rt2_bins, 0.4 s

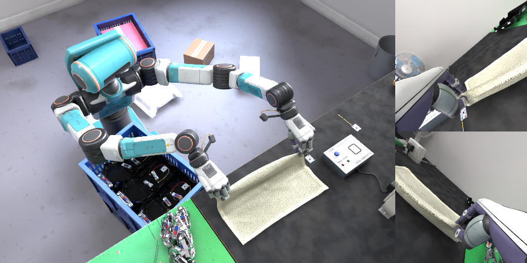R 833 107 826, 31 3 -95, 95 8 31, 0, tips 17 43 118, 24 58 122, 6 58 121, -8 28 64, -17 31 56. L 853 435 827, 28 1 -96, -96 -3 -28, 0, tips 16 -44 118, 23 -59 122, 5 -57 121, -8 -29 64, -17 -31 57. Camera 1191 -187 1819, -51 30 -81, 55 83 -4

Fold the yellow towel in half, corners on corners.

0 167 127 128 132 86 144 255 128 128 128 128 128 128 128 128 128 128 128 128 128 128 128 168 127 128 130 81 138 255 128 128 128 128 128 128 128 128 128 128 128 128 128 128 128
